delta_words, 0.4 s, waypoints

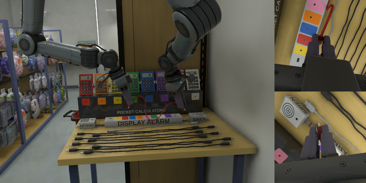R 185 279 965, 29 94 19, -53 32 -79, 11. L -44 261 982, 36 93 13, 21 5 -98, 10. Base. Camera 1185, -1 22 98, 100 4 0

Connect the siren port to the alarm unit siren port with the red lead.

R right 36 up 19 away 6 tipaway 14 cw 15 tipleft 16 close 11 L right 97 up 15 away 18 tipaway 3 ccw 4 tipright 13 close 10 B500500500
